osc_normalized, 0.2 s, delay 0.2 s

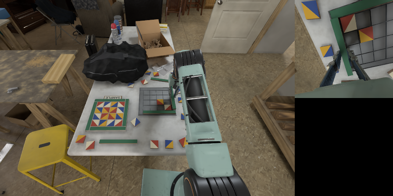R 666 9 52, 0 0 -100, -9 100 0, 24. Base. Camera -3 142 799, 64 6 -77, 9 -100 0

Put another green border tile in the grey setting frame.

[0.001, -0.003, -0.041, 0.000, 0.000, 0.000, 0.73, 0.000, 0.000, 0.000]
